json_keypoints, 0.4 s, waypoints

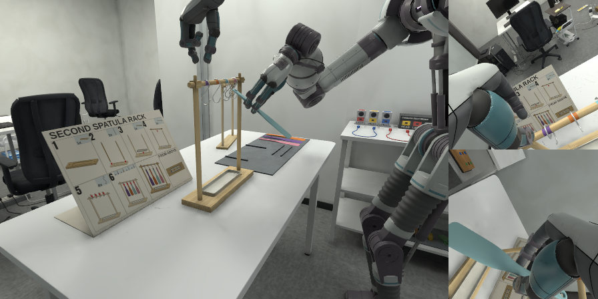R 555 268 302, 54 -12 -83, 22 98 0, 15, tips 21 40 153, 30 76 154, 5 76 154. L 695 375 450, 0 0 -100, -98 19 0, 7, tips 22 -38 153, 24 -77 155, 8 -54 93. Base. Camera 420 1089 420, 27 -91 -30, -96 -28 -1
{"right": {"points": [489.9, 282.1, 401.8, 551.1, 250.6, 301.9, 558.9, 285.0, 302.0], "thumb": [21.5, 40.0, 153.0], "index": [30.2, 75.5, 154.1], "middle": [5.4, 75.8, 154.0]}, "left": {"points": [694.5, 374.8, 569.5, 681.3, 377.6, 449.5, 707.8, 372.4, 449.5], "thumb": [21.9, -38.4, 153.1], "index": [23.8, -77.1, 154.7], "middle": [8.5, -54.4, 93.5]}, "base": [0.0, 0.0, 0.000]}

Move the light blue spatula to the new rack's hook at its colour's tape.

{"right": {"points": [501.1, 280.8, 402.3, 562.5, 256.8, 301.6, 566.8, 276.3, 301.5], "thumb": [21.5, 44.4, 151.6], "index": [30.1, 72.7, 153.3], "middle": [5.5, 74.0, 153.3]}, "left": {"points": [694.7, 374.6, 569.5, 681.9, 377.3, 449.5, 707.6, 372.3, 449.5], "thumb": [21.8, -38.6, 152.8], "index": [23.7, -77.3, 154.7], "middle": [8.4, -55.1, 92.9]}, "base": [0.1, 0.1, 0.000]}
